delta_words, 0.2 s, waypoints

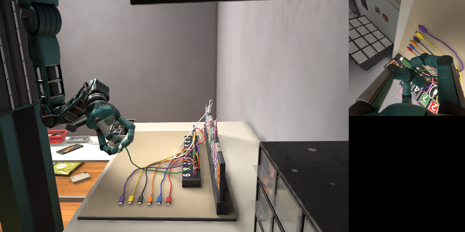R -157 291 697, 50 72 -48, 21 44 87, 24, tips 0 29 107, 14 8 136, -14 8 136. Base. Camera 436, -1 27 96, 100 3 0

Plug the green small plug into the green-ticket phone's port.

R right 20 up 22 away 18 cw 1 tipright 14 close 15i479488480m522487479 B500500500
